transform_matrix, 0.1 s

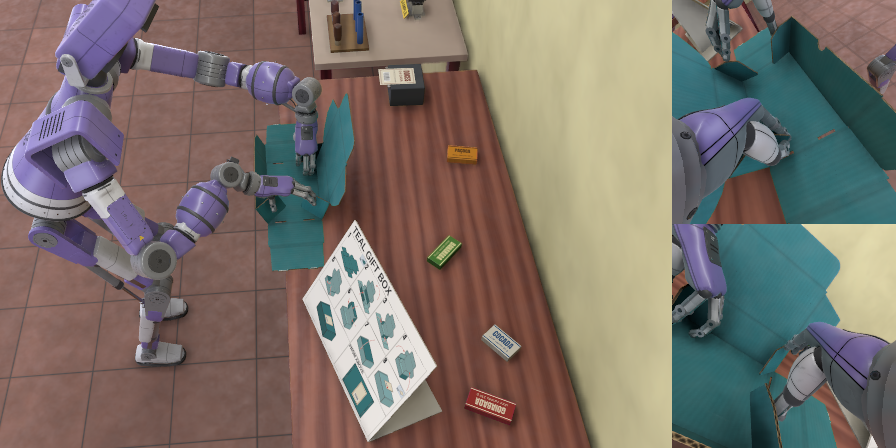R 545 -111 853, 35 0 -94, 94 1 35, 96, tips 15 -13 123, 21 104 125, 4 106 126, -13 107 122. L 573 102 815, -11 31 -94, -2 95 32, 18, tips 17 -53 118, 22 -70 129, 5 -102 124, -12 -107 121. Base. Camera 593 -1410 2399, 3 62 -79, 100 -8 -2
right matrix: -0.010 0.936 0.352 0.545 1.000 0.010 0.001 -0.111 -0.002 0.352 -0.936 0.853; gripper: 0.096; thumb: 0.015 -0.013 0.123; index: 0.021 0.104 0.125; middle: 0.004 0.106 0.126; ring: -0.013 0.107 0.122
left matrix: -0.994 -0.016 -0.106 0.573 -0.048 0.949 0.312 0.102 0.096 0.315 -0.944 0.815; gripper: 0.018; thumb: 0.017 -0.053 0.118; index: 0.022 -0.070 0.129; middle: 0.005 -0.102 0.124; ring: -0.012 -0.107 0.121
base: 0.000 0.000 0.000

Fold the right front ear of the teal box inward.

right matrix: -0.008 0.936 0.351 0.554 1.000 0.009 0.000 -0.113 -0.003 0.351 -0.936 0.891; thumb: 0.017 -0.013 0.123; index: 0.021 0.107 0.124; middle: 0.004 0.105 0.125; ring: -0.013 0.106 0.121
left matrix: -0.992 -0.010 -0.123 0.570 -0.052 0.937 0.346 0.107 0.112 0.350 -0.930 0.804; gripper: 0.004; thumb: 0.018 -0.060 0.113; index: 0.022 -0.065 0.129; middle: 0.004 -0.106 0.125; ring: -0.013 -0.107 0.121
